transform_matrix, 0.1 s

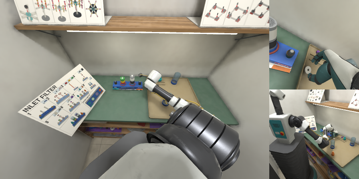R 403 -512 62, 0 0 -100, 61 -79 0, 39, tips 15 20 124, 24 74 125, 6 74 125, -10 40 66, -22 39 60. Base. Head -38 50. Camera 57 -53 669, 50 -39 -77, -62 -79 1
matrix: 0.795 0.607 0.000 0.403 0.607 -0.795 -0.001 -0.512 -0.001 0.001 -1.000 0.062; gripper: 0.039; thumb: 0.015 0.020 0.124; index: 0.024 0.074 0.125; middle: 0.006 0.074 0.125; ring: -0.010 0.040 0.066; little: -0.022 0.039 0.060
base: 0.000 0.000 0.000
head: -0.664 0.872

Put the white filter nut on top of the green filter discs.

matrix: 0.794 0.607 0.000 0.403 0.607 -0.794 -0.002 -0.512 -0.001 0.002 -1.000 0.038; thumb: 0.015 0.019 0.125; little: -0.021 0.039 0.060
